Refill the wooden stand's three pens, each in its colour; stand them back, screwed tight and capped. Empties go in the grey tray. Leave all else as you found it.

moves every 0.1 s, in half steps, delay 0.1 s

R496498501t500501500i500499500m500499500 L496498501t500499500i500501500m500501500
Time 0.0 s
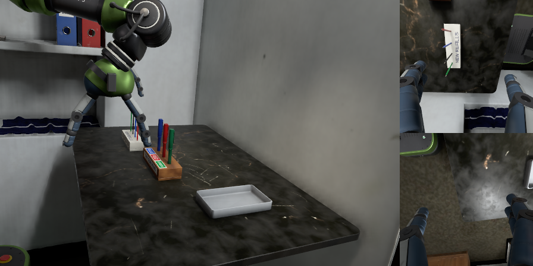C517 R460554401500600500594500533126t500425646i512574647m488574647e394474419 L436554530500600500406500467126t500575645i512426647m488426647e374462533

R505492515502492499500t500509500i500491500m500491500 L499504490494498494500t500491500i500509500m500509500
R515486539505482496500t500512500i500488500m500488500 L506516471482496483500t500488500i500512500m500512500
R531474572508466493500t500511499i500489499m500489499 L513528448467492469500t500489500i500511500m500511500
R543466604514452491500t500510499i500490499m500490499 L520534431455488456500t500489500i500511500m500511500
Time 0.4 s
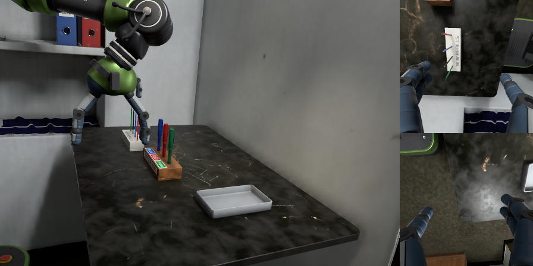C517 R462553404501600502593499538111t500435646i512563647m488563647e394474420 L437556528504600495406502466112t500565646i512436647m488436647e372463534

R549458623516442491500t500511500i500489500m500489500 L525534421448482447500t500489500i500511500m500511500
R549454635516436491500t500512500i500488500m500488500 L528524418444478442500t500489500i500511500m500511500
R544452639516434491500t500512500i500488500m500488500 L530510423445474438500t500489500i500511500m500511500
R536452642516432491500t500512500i500488500m500488500 L529492432446472435500t500489500i500511500m500511500
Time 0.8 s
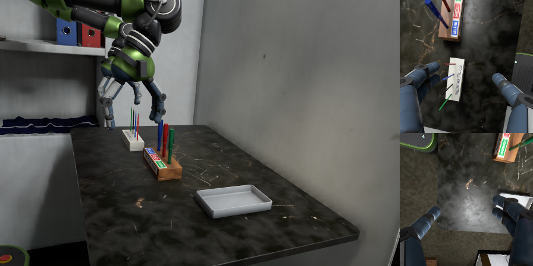C517 R470547422504599510577491563084t500449645i512550647m488550647e396473426 L441561515531591471412515455085t500552646i512449647m488449647e362472534

R526450643517432493500t500512500i500488500m500488500 L525474448450468434500t500489500i500511500m500511500
R519448645515432493500t500512500i500488500m500488500 L521456462452464435500t500489500i500511500m500511500
R512448645513432494500t500512500i500488500m500488500 L514442483455460437500t500489500i500512500m500512500
R507448647513430494500t500512500i500488500m500488500 L506430500457456436500t500488500i500512500m500512500
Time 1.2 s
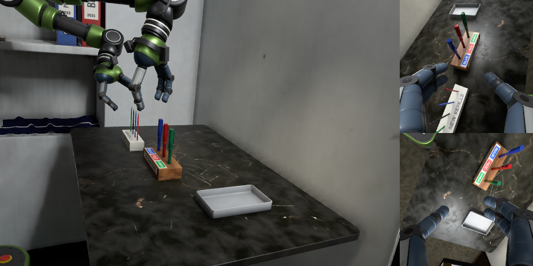C517 R475540444502598519549482585055t500463646i512535647m488535647e397472434 L446557506563565457428527436059t500538646i512462647m488462647e346481534

R498448647511430494500t500512500i500488500m500488500 L495420523459450437500t500488500i500512500m500512500
R490446648511428494500t500512500i500488500m500488500 L485412538462444441500t500487500i500513500m500513500
R481444645509428495500t500508498i500494499m500494499 L471406560466440446500t500496499i500502499m500502499
R476444644507428496500t500503500i500497500m500497500 L457404577467436450500t500490497i500508498m500508498
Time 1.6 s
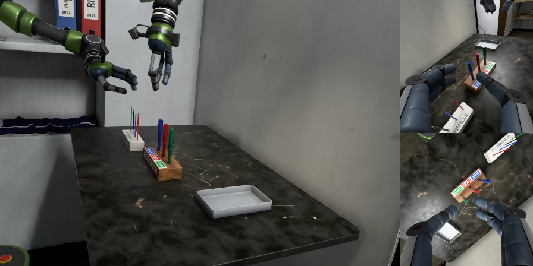C517 R476532467496597525513476596026t500478646i512521647m488521647e397471443 L447544508588533467457529414030t500524646i512477647m488477647e328487534

R469442642506428494500t500506498i500495499m500495499 L444406589469436455500t500495500i500505500m500505500
R462444640505428494500t500514495i500489497m500489497 L434412596473434460500i500504500m500504500
R456442638505428494500t500503499i500497499m500497499 L424420599475436468500t500500501i500500501m500500501
R449442636503426495500t500495502i500503501m500503501 L415430602477438474500t500490496i500508497m500508497
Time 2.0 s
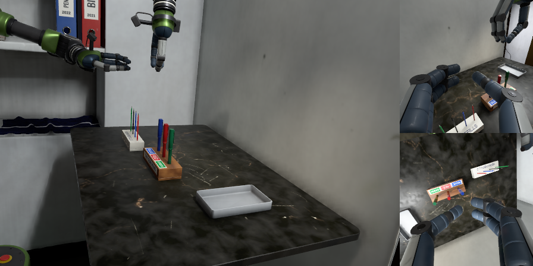C517 R472523489489596525475473593008t500488642i512514645m488514645e396469452 L440529522600508495494519402020t500518646i512481646m488481646e308490532

R444440633502426493500i500505502m500505502 L408438600477440480500t500499500i500501500m500501500
R437440631500424494500t500495502 L404446600479442486500t500495498i500504499m500504499
R432440629499424492500 L408456588481448491500t500505502i500498502m500498502
R426440624498424492500 L420464573484456495500i500499501m500499501
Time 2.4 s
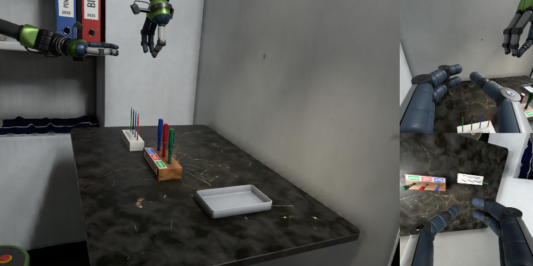C517 R464514510483597520440474576020t500481645i512518646m488518646e393468462 L427520539597500526526507404012t500514644i512485646m488485646e290488529

R421438622497424490500 L443476552488468495500
R418436618496424489500 L467486529
R412436614494424487500
R407436611494424487500
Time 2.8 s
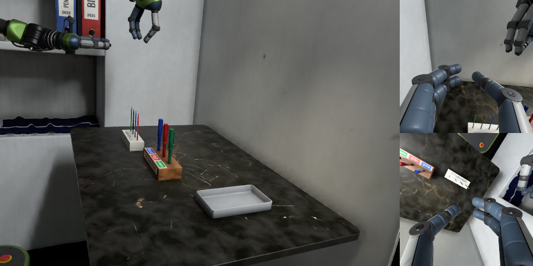C517 R452505530482598510413480545020t500481645i512518646m488518646e388466471 L418516548591500541541500409017t500518646i512484647m488484647e280486527

R403434604493424485500 L497498499
R402432600493426485500
R408438588493432485500
R420448573494444487500
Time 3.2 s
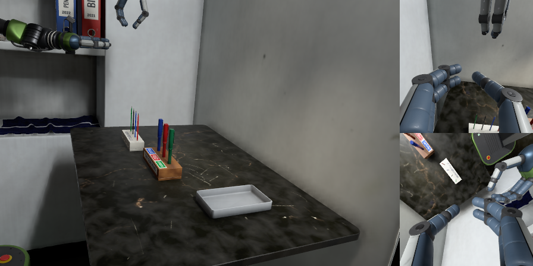C517 R438495546488599500401488508020t500481645i512518646m488518646e381464479 L418516548591500542542500409017t500518646i512484647m488484647e280486527

R444464549497460490500
R469478527
R486490509
hold
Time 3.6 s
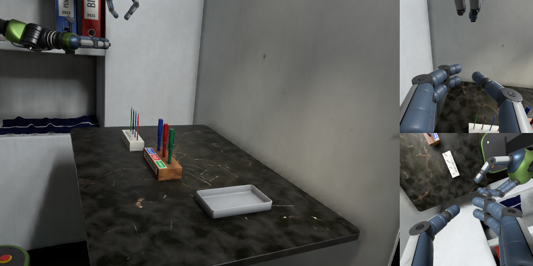C517 R430489555494600495401493487020t500481645i512518646m488518646e376463484 L418516548591500542542499409017t500518646i512484647m488484647e280486527

hold
R497498497500500500500
hold
hold
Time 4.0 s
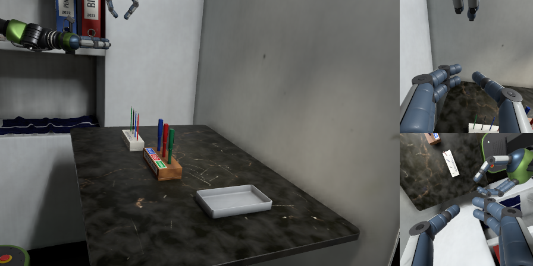C517 R430489555494600495401493486020t500481645i512518646m488518646e375463485 L418516548591500542542500409017t500518646i512484647m488484647e280486527

hold
R498496494 L496496495
hold
hold
L499498496
